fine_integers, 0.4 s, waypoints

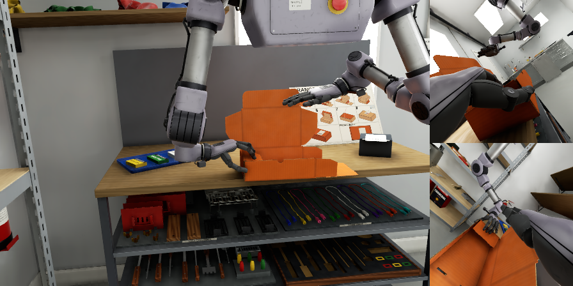R 287 -133 998, 14 38 -91, -4 92 38, 29, tips 55 104 74, 30 143 97, 5 153 102, -20 145 98, -44 122 86. L 281 101 849, 8 -72 -69, -7 69 -72, 38, tips 77 -30 107, 24 -81 125, 5 -85 125, -14 -86 122, -39 -101 104. Base. Camera -893 311 1214, 97 -8 -23, -10 -99 -4
28723,-13327,99761,-141,29402,5857,2901,5547,10422,7401,3028,14299,9672,500,15349,10224,-2011,14481,9761,-4418,12164,8576,28138,10130,84911,-1556,28421,-12087,3761,7692,-3014,10661,2358,-8092,12503,500,-8456,12473,-1430,-8642,12221,-3940,-10058,10399,0,0,0

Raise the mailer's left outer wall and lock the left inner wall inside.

28018,-13386,89785,726,30256,4830,2906,5498,10467,7398,3025,14299,9674,500,15348,10225,-2023,14490,9750,-4401,12091,8569,28297,10203,84889,-807,28884,-11946,3593,7722,-3051,10642,2360,-7707,12476,500,-8438,12485,-1417,-8507,12177,-3977,-10221,10394,0,-16,-3
